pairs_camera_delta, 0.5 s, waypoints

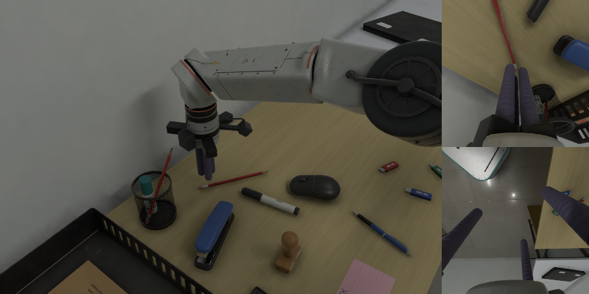R 586 15 544, 5 78 62, -100 9 -3, 116. L -31 57 840, 5 79 62, 25 59 -77, 10. Camera 614, -5 -78 -62

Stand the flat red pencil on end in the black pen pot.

R: position x=+0 y=+0 z=+0 rotation rx=+0.0 ry=+0.0 rz=+0.1 | L: position x=+15 y=+8 z=+20 rotation rx=+0.2 ry=-1.1 rz=-0.5 grip=+28
